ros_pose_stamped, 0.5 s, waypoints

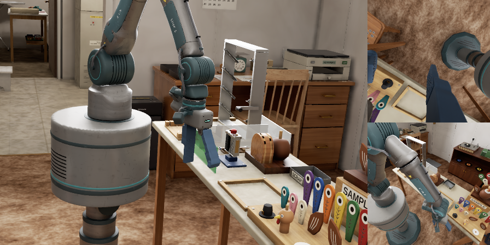R 16 -458 187, 0 0 -100, 0 100 0, 90. Base. Camera -861 -1468 658, 62 74 -26, 78 -63 7
pose: {position: {x: 0.0162, y: -0.4585, z: 0.1873}, orientation: {x: 0.000, y: -1.000, z: -0.002, w: 0.000}}
gripper: {position: 0.0900}
base: {forward: 0.0000, left: 0.0000, turn_left: 0.000}

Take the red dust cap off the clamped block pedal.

pose: {position: {x: 0.1574, y: -0.3731, z: 0.1846}, orientation: {x: -0.279, y: -0.960, z: -0.015, w: -0.002}}
gripper: {position: 0.0384}
base: {forward: 0.0000, left: -0.0001, turn_left: 0.000}
